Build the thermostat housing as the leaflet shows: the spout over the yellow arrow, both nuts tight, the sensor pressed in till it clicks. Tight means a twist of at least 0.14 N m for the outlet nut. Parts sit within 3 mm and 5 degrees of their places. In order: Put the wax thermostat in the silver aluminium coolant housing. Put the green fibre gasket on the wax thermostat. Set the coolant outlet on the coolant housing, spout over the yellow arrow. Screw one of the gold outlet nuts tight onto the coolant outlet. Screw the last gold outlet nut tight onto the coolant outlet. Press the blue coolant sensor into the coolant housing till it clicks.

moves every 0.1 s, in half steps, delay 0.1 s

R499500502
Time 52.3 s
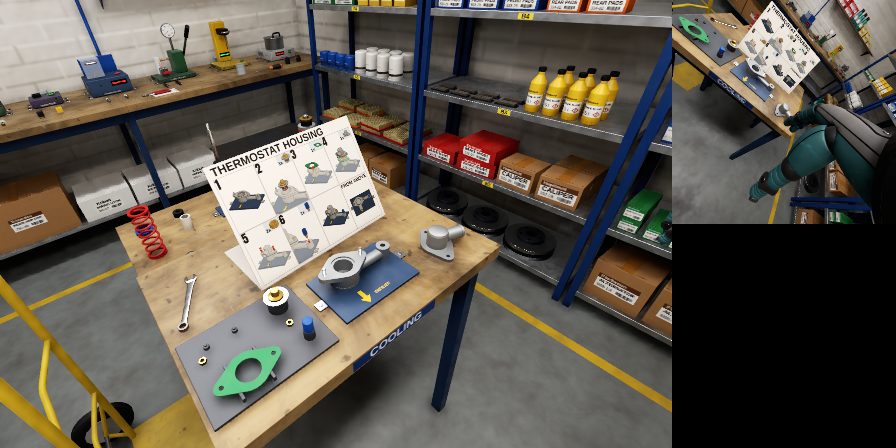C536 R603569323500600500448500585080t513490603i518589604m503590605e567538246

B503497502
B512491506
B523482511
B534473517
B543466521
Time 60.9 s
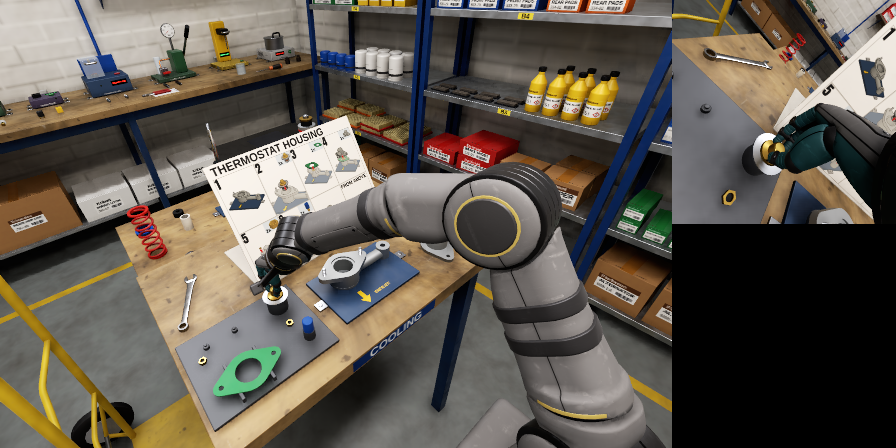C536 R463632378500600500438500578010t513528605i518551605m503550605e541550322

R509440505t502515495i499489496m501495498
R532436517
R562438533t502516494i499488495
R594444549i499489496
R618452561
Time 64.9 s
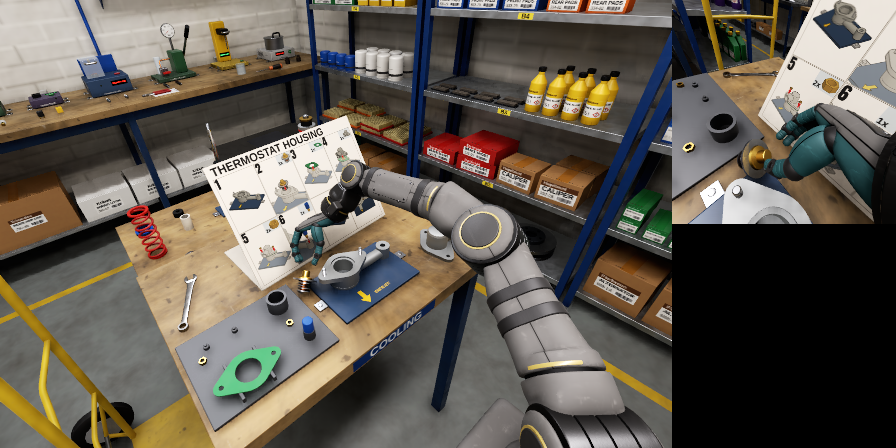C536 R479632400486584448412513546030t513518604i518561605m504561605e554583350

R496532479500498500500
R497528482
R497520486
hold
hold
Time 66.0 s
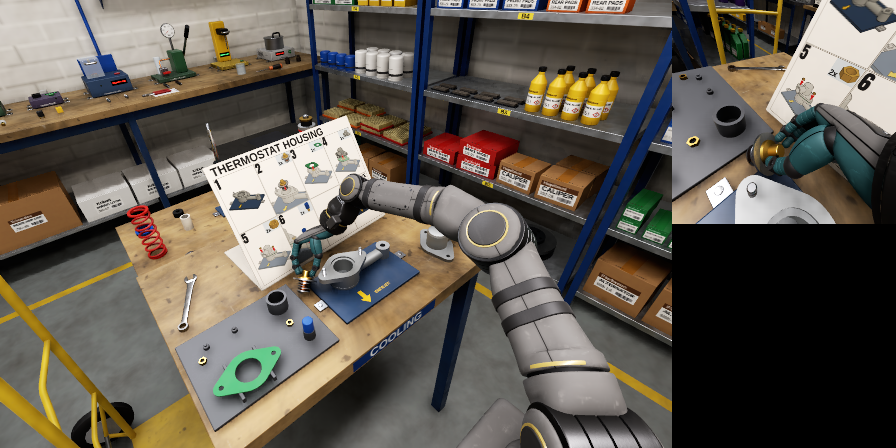C536 R478637396486584448412513545022t513522604i518556605m504557605e557583350

Rt500503500i500495500m500496500
Rt500503500i500494500m500495500
Rt500503500i500494500
Rt500499500i500499499m500495500
Ri500500499m500495500
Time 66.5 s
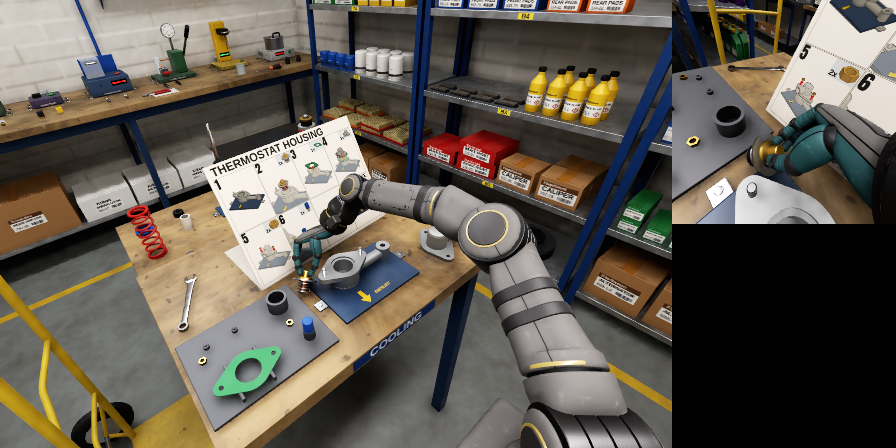C536 R478637396486584448412513545013t513524605i518549606m504551605e557583350

Rt500502500i500497499m499500500
Rt501511497i500492498m500499499
Rt501518495i499488497m500498498
Ri499489496m501496498
Rm500495498
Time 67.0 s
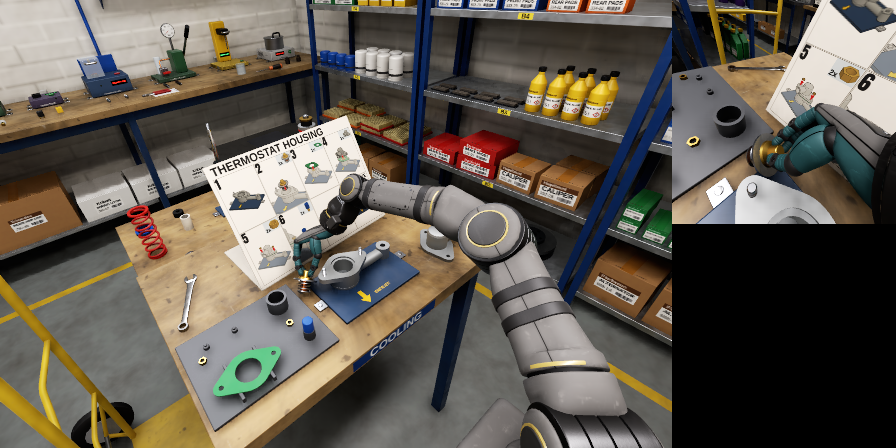C536 R478637396486584448412513545010t513526604i518548606m503550605e557583350

Ri499489496
hold
hold
R502488501
R502476501
R500458500
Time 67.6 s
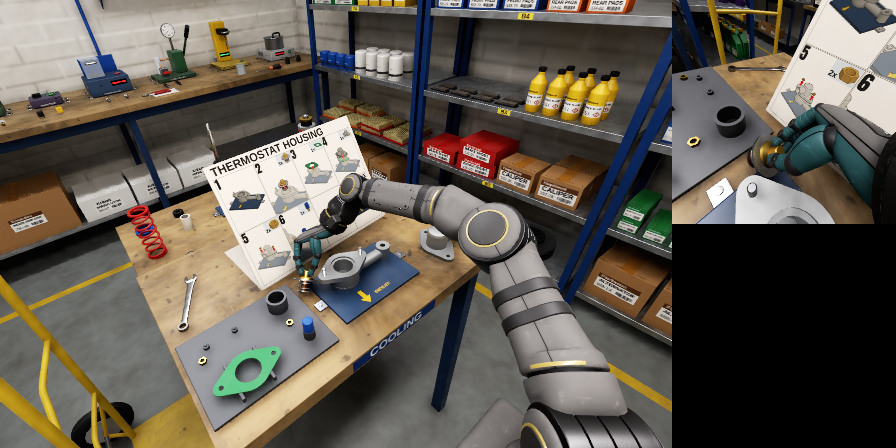C536 R478637396486584448412513545009t512526604i518547606m503549605e557582350

R501444498
R503428499503500499500t503517494i499489495
R510416499507502497500t503519493i499488494m501494497
R522410499521506492500t503521493i499486494
R537416497538512484500t503521492m501493497
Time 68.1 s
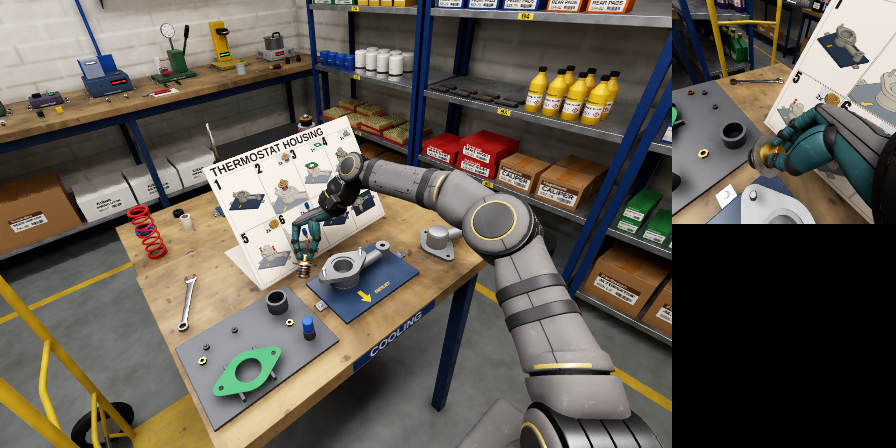C536 R479623396487586450412513546008t512526604i518546605m503549605e557577348

R547438496554518477500e549386424
R555464494563522473500i497489495m501491496
R556488492569522472500t504520493i497490496m501488495
R558508493569522472500
R555524494564520472500t502515495i498493497m501486494
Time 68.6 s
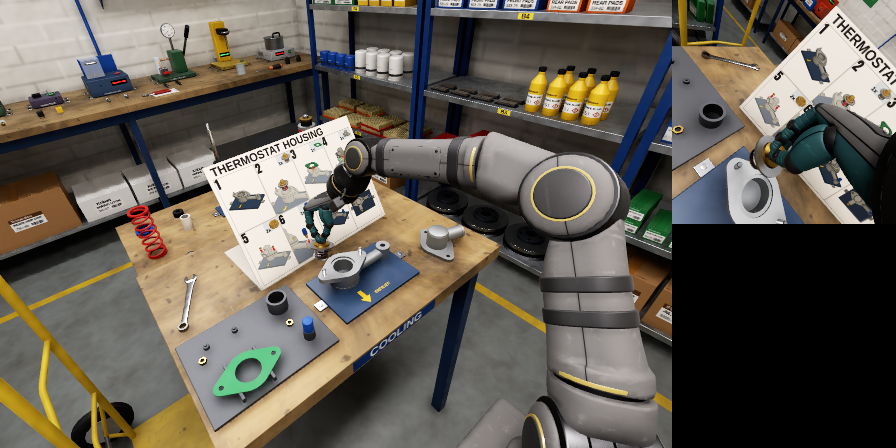C536 R490614397498600490421505561002t514531603i519539603m504553607e564555333

R551534496555518475500t501515494i498492496m501485493
R537534497537510485500
R521528496
R510518499507502497500t503517493i499491496m499497499
R502510501m499500501
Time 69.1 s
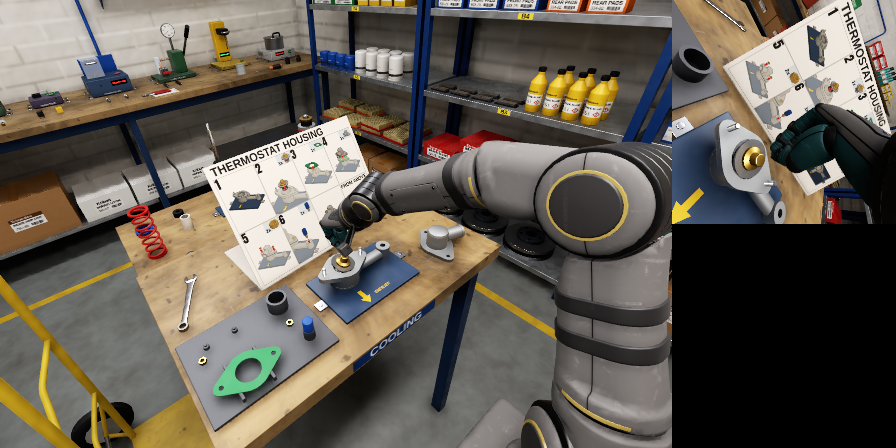C536 R498620397511597521427494568000t512534603i517539603m505540601e559543316

Rt501500502i501503502m499502504
R500500500500500500500t502500502i501502501m499500503
R502500501t502502502m500500502
Rt501505499i500496499m500499500
Rt502512496i499492497m500497498
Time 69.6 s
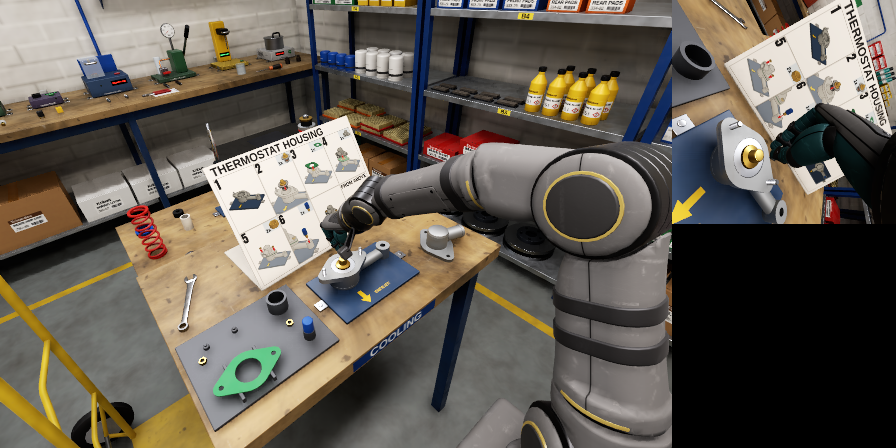C536 R499621397512597521427494568000t512534605i518542605m503542605e558543315

Rt501504498i500497499m500498499
Ri500497499
Rt502504499
Rt501503499i500498499m501500500
R500502500496502502500t501497500i500505501m500506501
R501504503491506506500t501489500i500513501m500511500
R502508504484510511500t501485500i500513500m500514500
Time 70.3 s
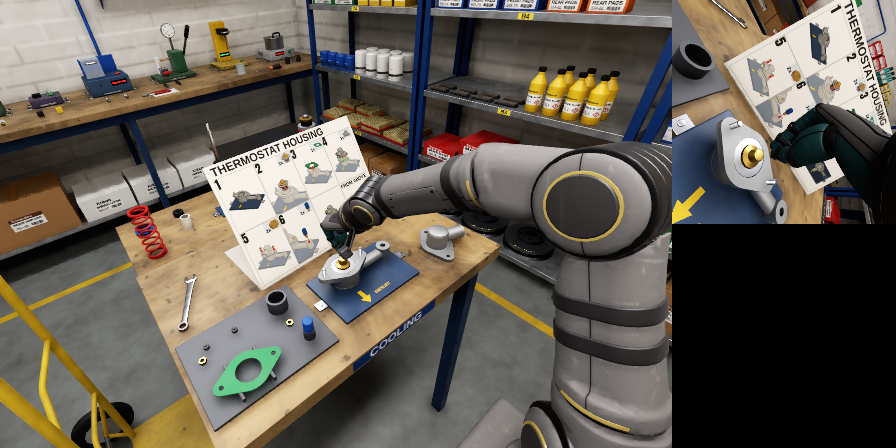C536 R499621397512597521428494569000t512534604i518543605m504543605e558543316

R503512507477514514500i500513499m500513500
R504514505476514516500
R503516507477514514500
R504518505481512512500
R502520504488508509500
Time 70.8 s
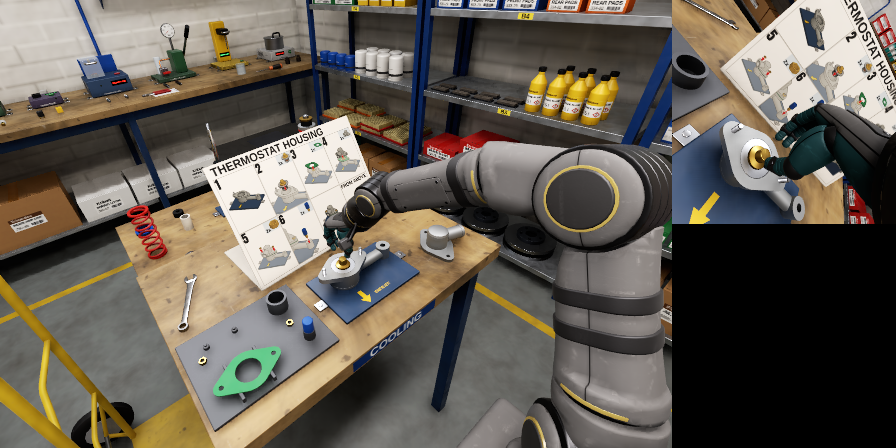C536 R499624397504600506434498575026t513520604i518559605m504559605e561545320

R502522501
R500524500
R500524500
R500522500
R502514501
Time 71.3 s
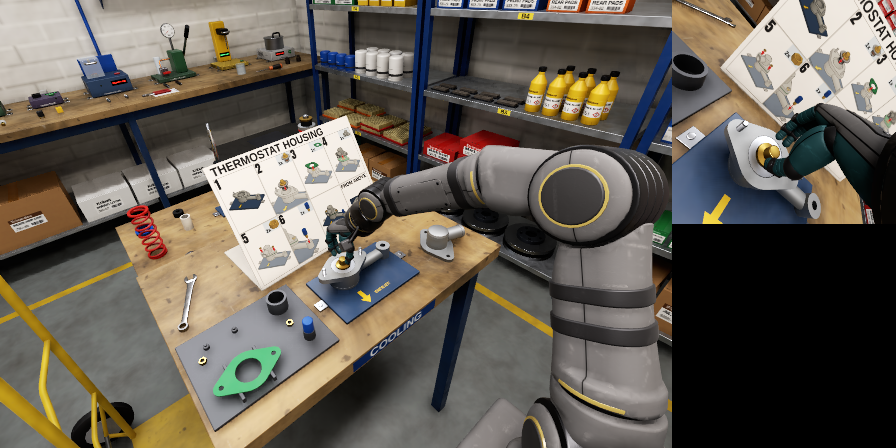C536 R499628397500600500437500578027t513519604i518559605m504559605e562547323

R499508502
R499502502
hold
hold
Rt500504500i499496500m500495500
Rt500505500
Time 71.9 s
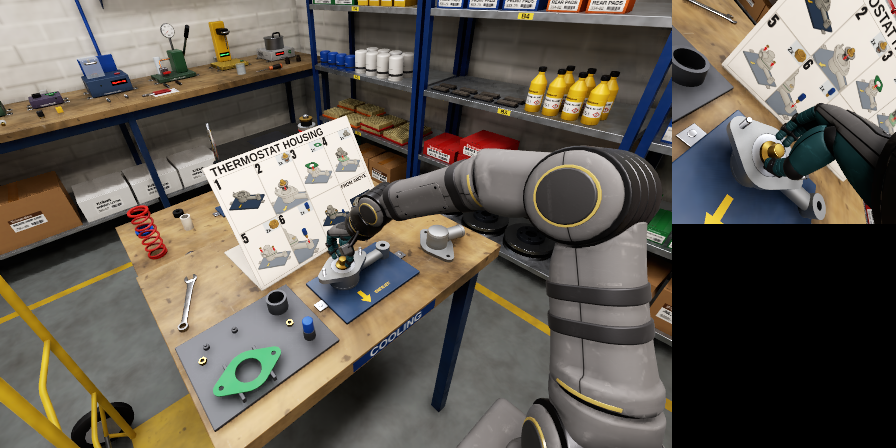C536 R499630397500600500437500578027t513519604i518559605m504559605e561548324

Ri500496500m500495500
Rt500504500i500496500m500495500
Rt500503500i500496500m500495500
R500500500t500504500i500496500m500495500
Rt500502500i500496500m500494500
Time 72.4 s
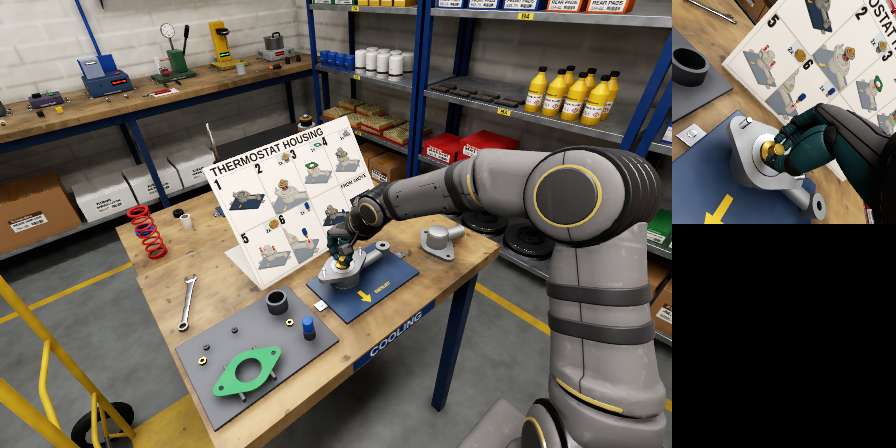C536 R499630397500600500437500578015t513525604i518553605m504552606e561548324

Rt499500500i500499500m500499499
Rt500506498i500497499m500498498
Rt501513496i500494498m500497498
Rt502517494i499491496m500495497
hold
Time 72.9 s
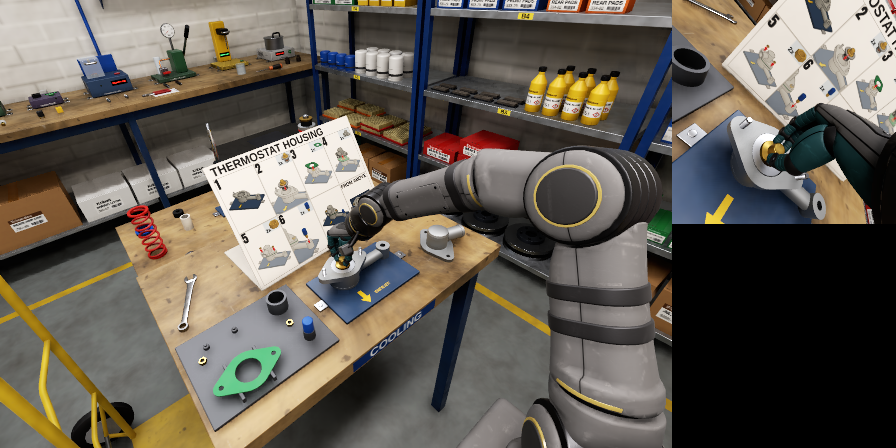C536 R499630397500600500437500578011t513526604i518551605m503550605e561548324

Rt501511497i499493498m500495499
Rt500510497
Ri500493498m501496499
hold
hold
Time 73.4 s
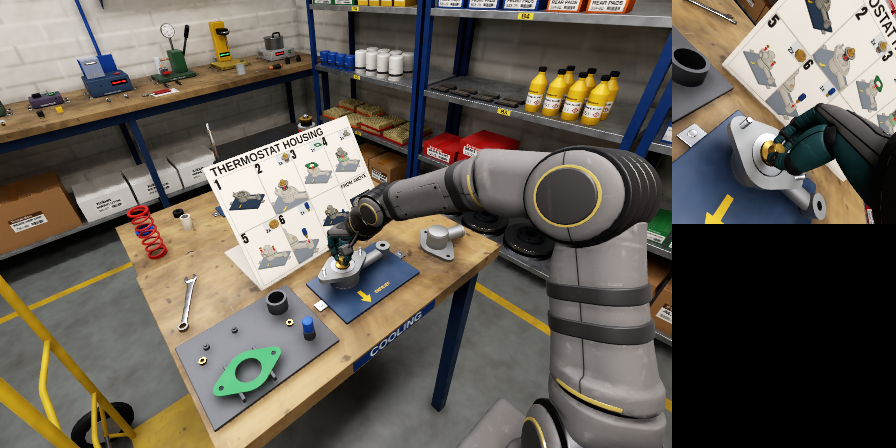C536 R499630397500600501437500578010t513527604i517551605m503549606e561548324

R503496499
R503492499499502502500
R503488499
R500486500
R500488500502500501500
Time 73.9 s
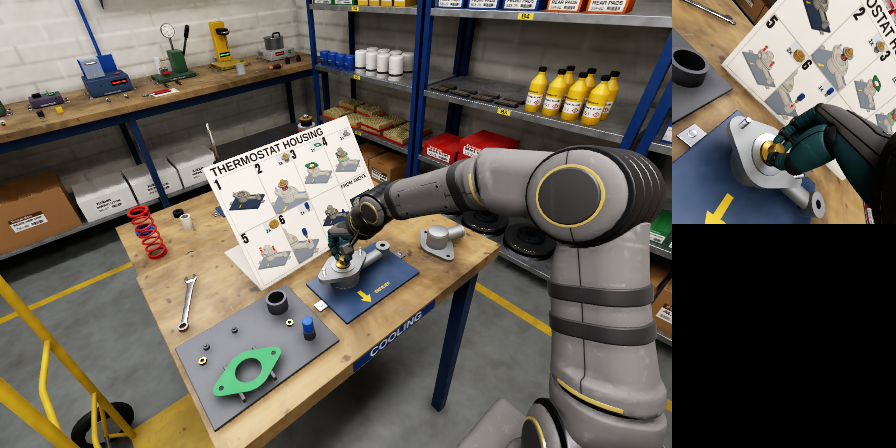C536 R499630397499600500438499578010t513527604i518551605m504549606e562547324

hold
R500500500t500511497m500495498
R500506500t500513496i500492497
R500510500t500514495i500491496m500494497
R502510501t501515495
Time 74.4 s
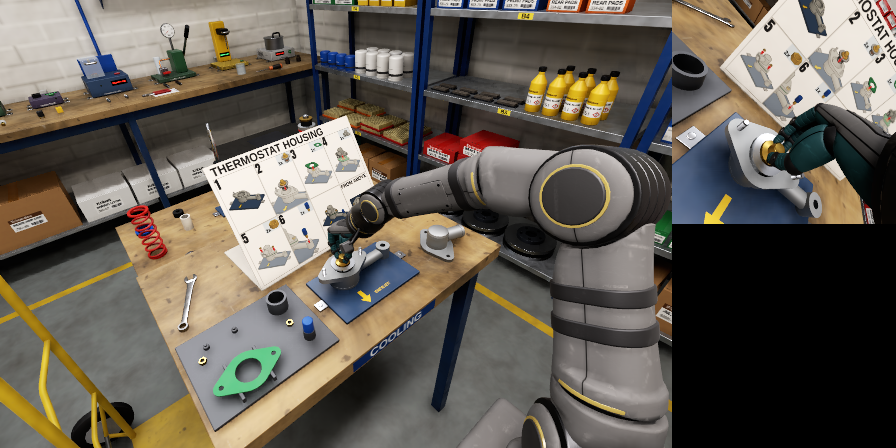C536 R499629397499600501438498578010t513527604i518550605m503549606e562547323

R501508503i499491497
R499506502
R499504502
hold
hold
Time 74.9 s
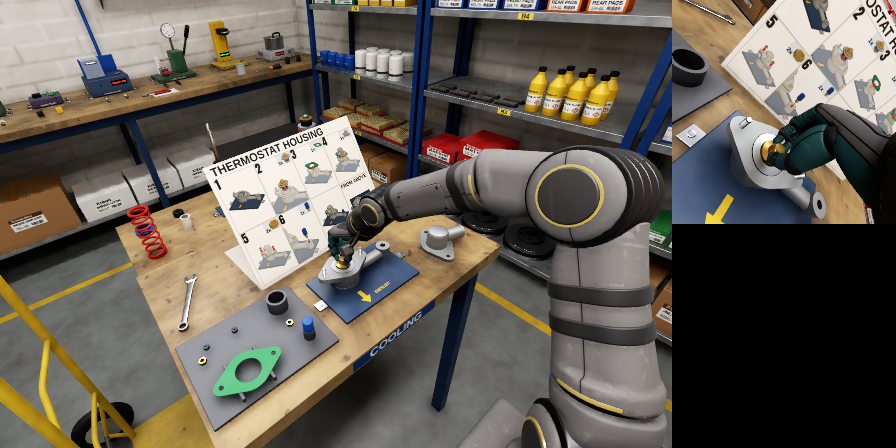C536 R499630397499600501438499578010t513527604i518550605m503549605e562547324

hold
R500500500
hold
R500502500
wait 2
Rt500511496i499493497m501496498
Rt500504499i500498499m500499499
Rt500499500i500501500m500501500
Rt500499500i500501500m500501500
Rt500498500i500502500m500502500
Rt500498500i500502500m500502500
Rt500494500i500506500m500507500
Rt500489500i500511500m500513500
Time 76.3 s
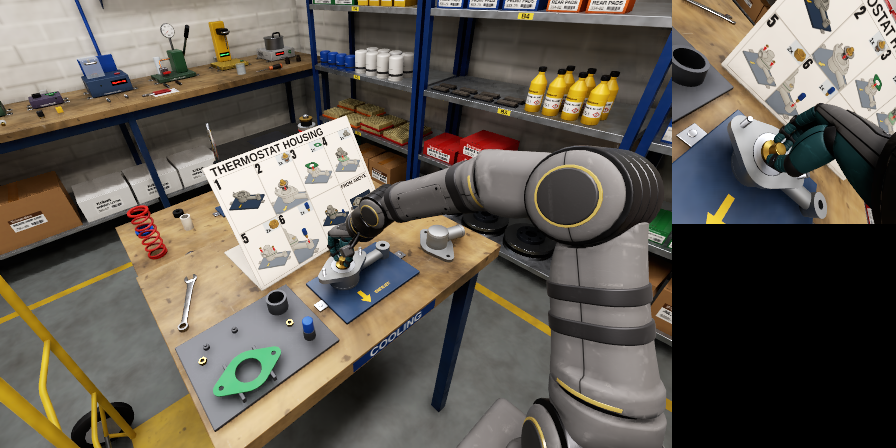C536 R499631397499600501438499578016t513524604i518553605m503552605e561548324

Rt500485500i500515500m500515500
Rt500482500i500518500m500517500
Rt500481500i500518500m500518500
Rt500484500i500518500m500519500
Rt500486499m500516500
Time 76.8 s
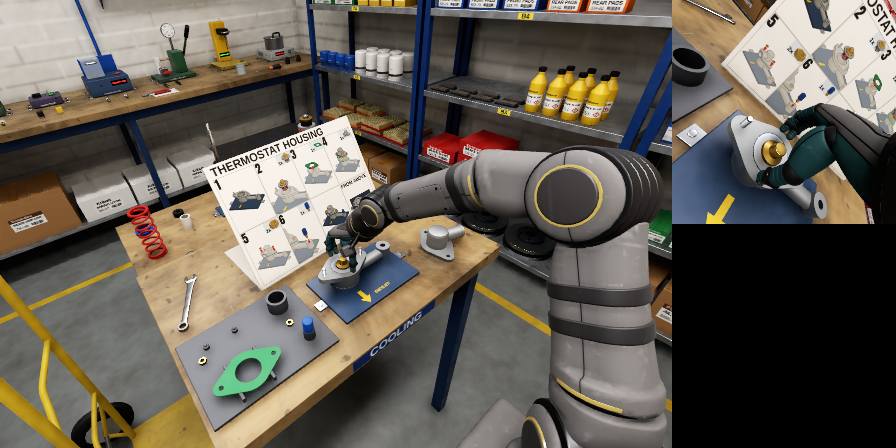C536 R499631397499600501438499578064t513501605i518578605m503577606e561548324

Ri499507499
Ri499503499
hold
Rt500499500
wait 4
R500498500
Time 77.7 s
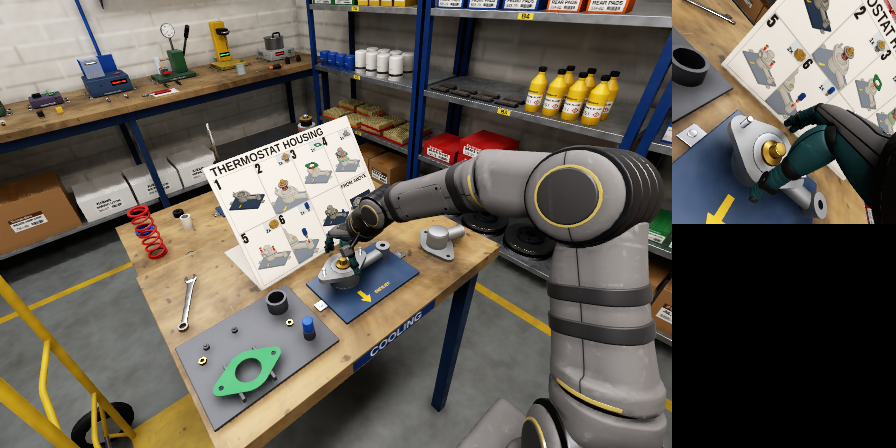C536 R499631397499600501438499578080t513489603i517589604m503590606e561548324

R500496500
R500486500
R499476497
R491466488
R478462470
R457468440
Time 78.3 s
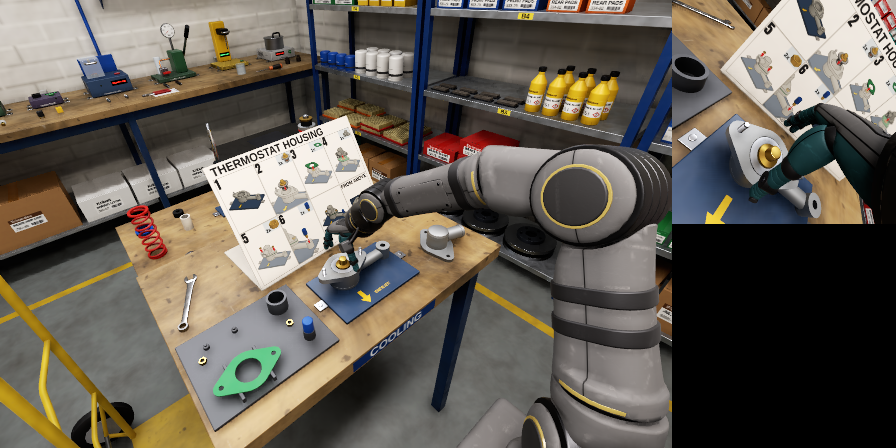C536 R499627396499600501438499578080t513489603i517589604m503590606e562546322

R434476412498500499500
R420486394
R413494383
R410502379
R408508378
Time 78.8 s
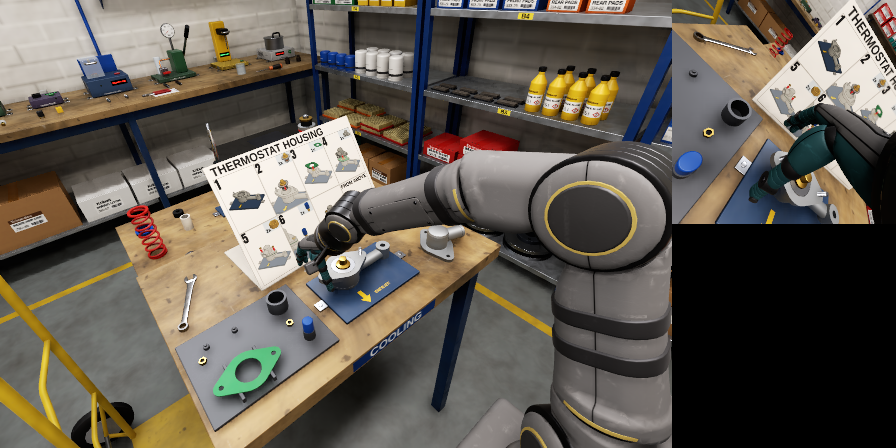C536 R486623379499600501438499578080t513489603i517589604m503590606e555541311

R408514378
R411518382
R415526386498500499500e463508499
R421532395
R434536412
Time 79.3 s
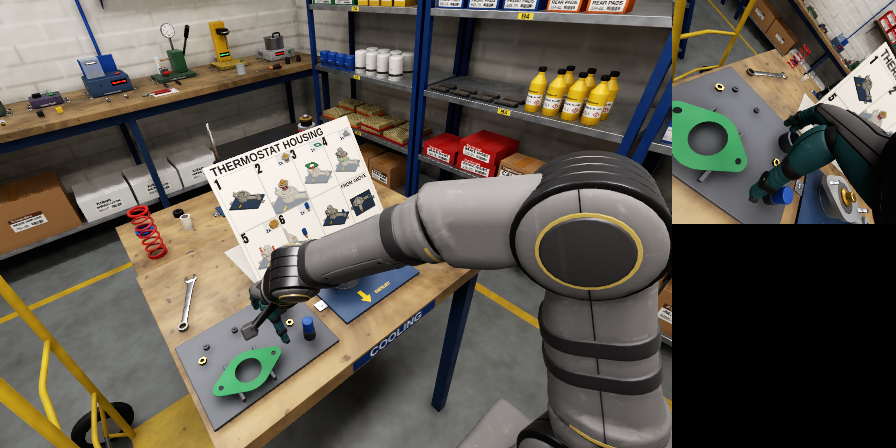C536 R465627351500600500438500578080t513489603i517589604m503590606e547540304

R449536431
R468534457
R482528475
R494518491
hold
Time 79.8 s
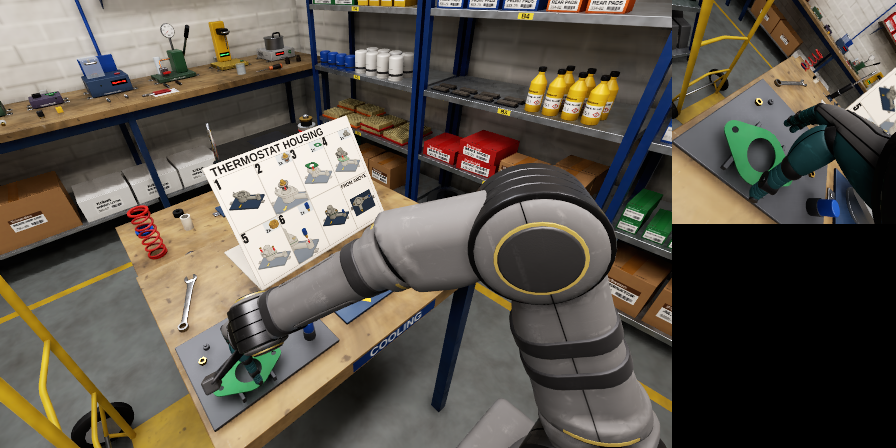C536 R456634339500600500438500578080t513489603i517589604m503590606e539543306

hold
R502500501500498500500
hold
hold
R501506503
R501516506
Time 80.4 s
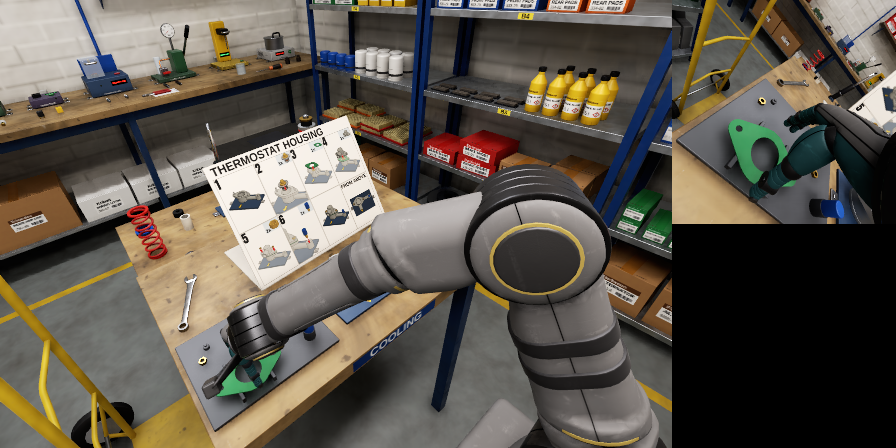C536 R456635339500600500437500578080t513489603i517589604m503590606e539544307

R501530506
R501538506
R501536503
R501526503
R502516501
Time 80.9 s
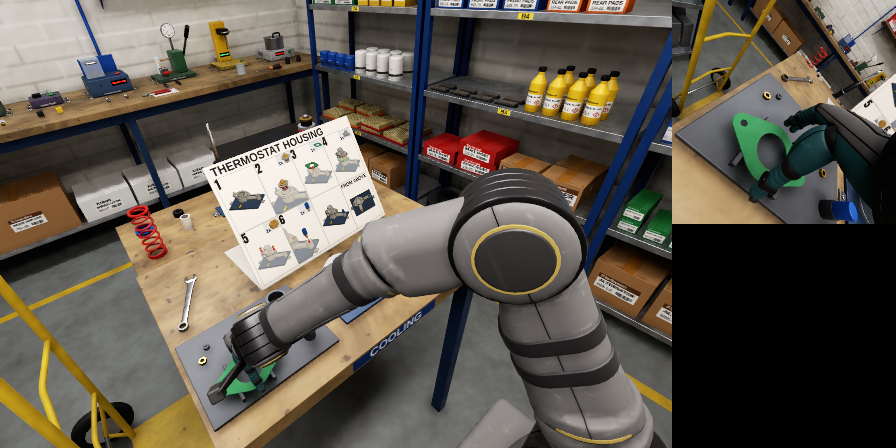C536 R456640340500600500437500578080t513489603i517589604m503590606e536545308

hold
hold
hold
hold
Rt500506501i500492501m501495500
hold
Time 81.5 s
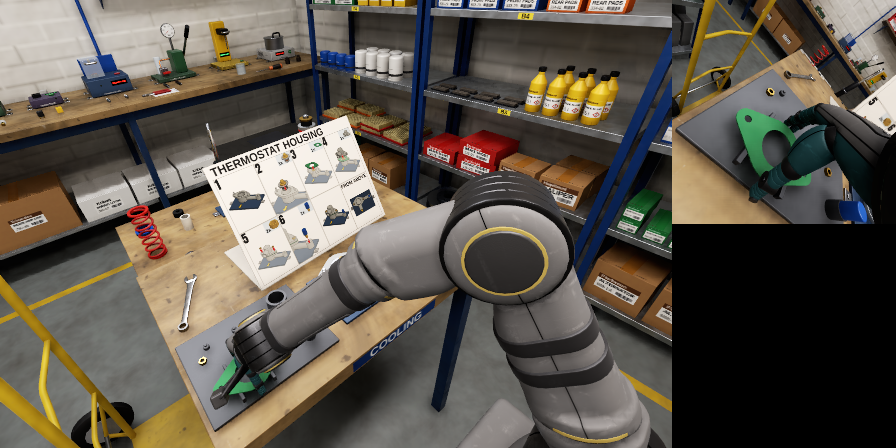C536 R456642339500600500437500578080t513489603i517588604m503589606e535546309

Rt500506501
Rt500499500i501500500m500496500
Rm500496499
Rt500503502i500496501m499500500
Ri500495501m500501500
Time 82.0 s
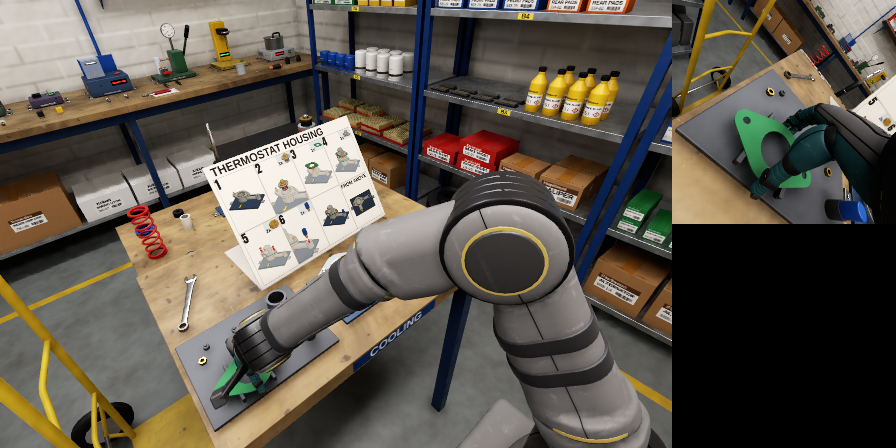C536 R456642339500600500437500578078t513492604i518583605m504582605e535546309

Rt500505501i500494500m500501500
Rt500505501m500499500
hold
hold
Ri499496501
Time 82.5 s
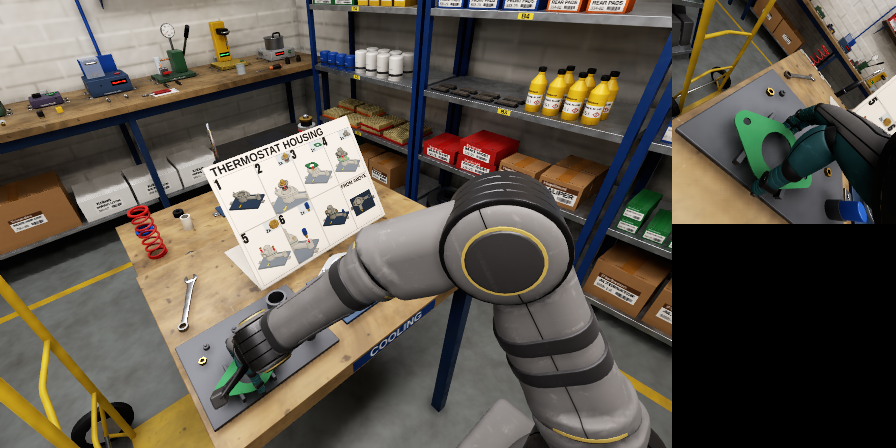C536 R456642339500600500437500578076t513493604i518581605m503583605e535546309

hold
R501498503
hold
hold
hold
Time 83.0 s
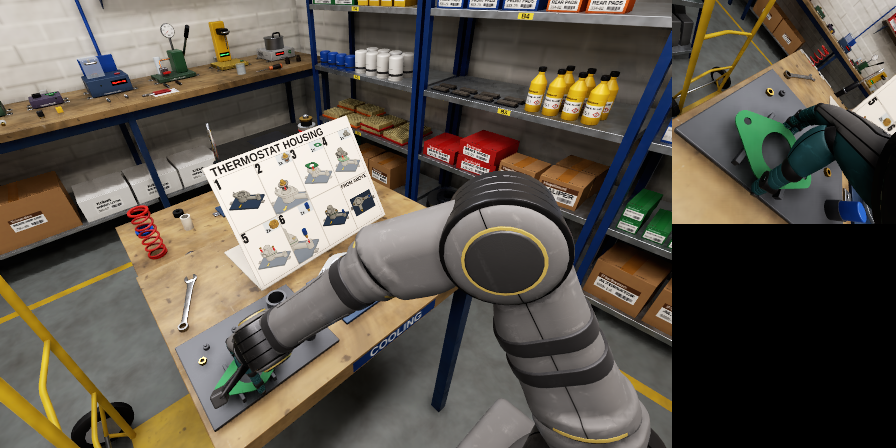C536 R456642340500600500437500578076t513493604i518581605m503582605e535546309

Rt500503501i500496501
Rt500501500i500499500
Rt500499500i500501500m500501500
Rt500499500i500502500m500502500
Rt500498500i500502500m500503500
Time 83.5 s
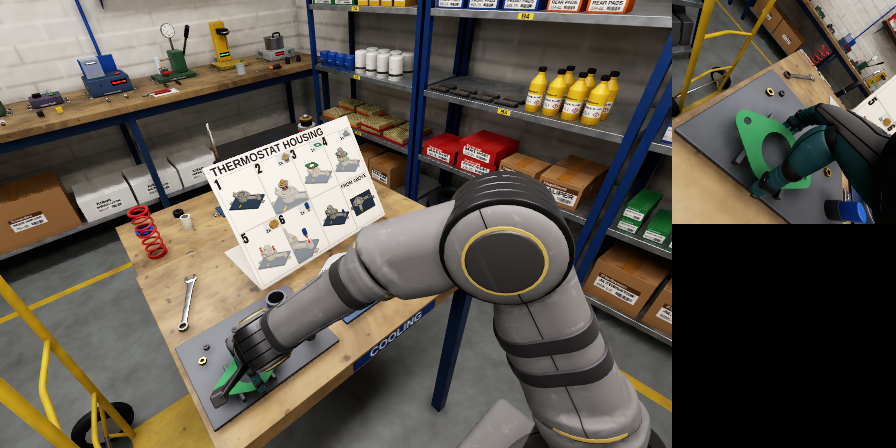C536 R456642340500600500437500578078t513492604i518582605m503583605e535546309

hold
Rt500505501i500497500m500497500
Rm500496500
Rt500505501m500496500
Ri500497501m500501500
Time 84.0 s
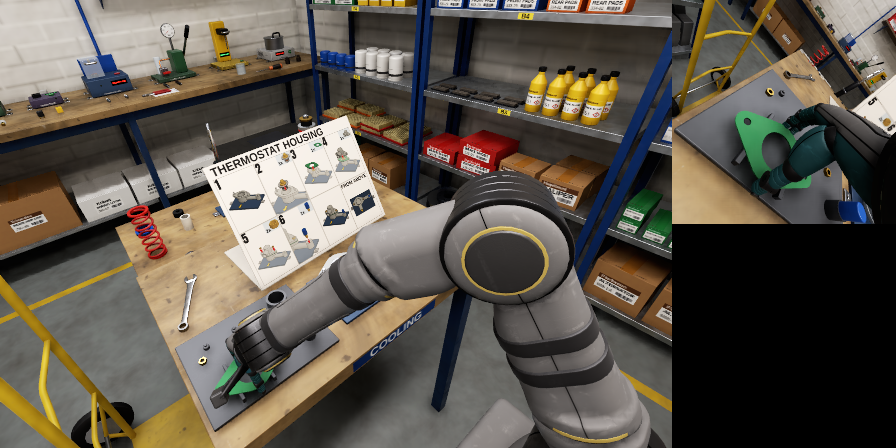C536 R456642340500600500437500578076t512494604i518582605m503582605e535546309

Rt500505501i500496501m500501500
Rt500506501i500494501m500499500
hold
hold
Rt500503500i500498500
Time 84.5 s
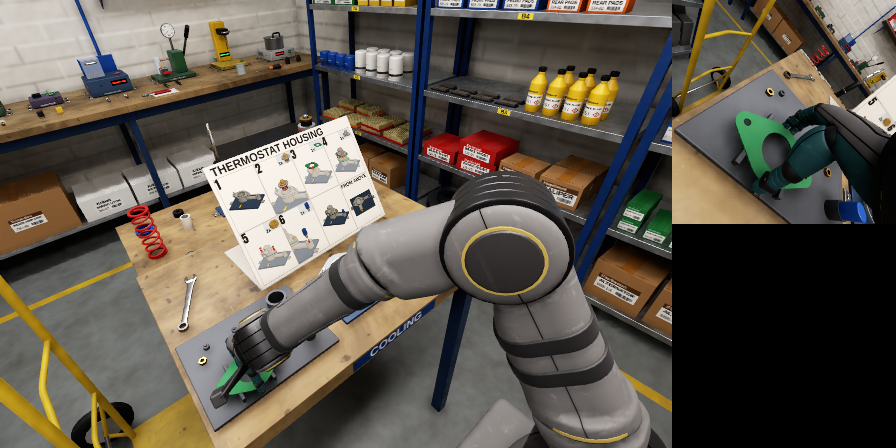C536 R456642340500600500437500578075t512494604i518581605m503582605e535546309

Rt500501500i500501500m500501500
Rt500499500m500502500
Rt500498500i500502500m500503500
Rt500498500i500502500m500503500
hold
